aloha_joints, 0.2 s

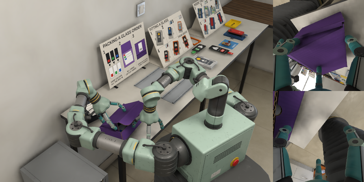R joints 99 4 -91 113 -116 103 52, 350 66 85, 2 1 -100, -91 -42 -2, 142, tips 0 -85 145, 71 41 147, -71 41 147. L joints 88 38 -83 77 -98 117 35, 503 170 105, -35 -44 -83, 74 42 -53, 129, tips 0 82 144, 56 -32 147, -62 -33 146. Torso joints 256. Base. Camera -509 704 1134, 67 -44 -60, -55 -83 0
[1.542, 0.669, -1.444, 1.338, -1.702, 2.035, 0.618, 0.91, 0.000, 0.082, 0.144, 0.056, -0.032, 0.147, -0.062, -0.033, 0.146, 1.731, 0.065, -1.595, 1.971, -2.019, 1.801, 0.908, 1.00, 0.000, -0.085, 0.145, 0.071, 0.041, 0.147, -0.071, 0.041, 0.147, 0.256, 0.000, 0.000, 0.000]

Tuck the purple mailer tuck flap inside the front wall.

[1.574, 0.644, -1.490, 1.388, -1.756, 2.049, 0.629, 0.80, 0.000, 0.071, 0.147, 0.058, -0.034, 0.147, -0.058, -0.033, 0.147, 1.706, 0.062, -1.607, 1.993, -2.023, 1.798, 0.931, 1.00, 0.000, -0.090, 0.143, 0.071, 0.041, 0.147, -0.071, 0.041, 0.146, 0.256, 0.000, 0.000, 0.000]
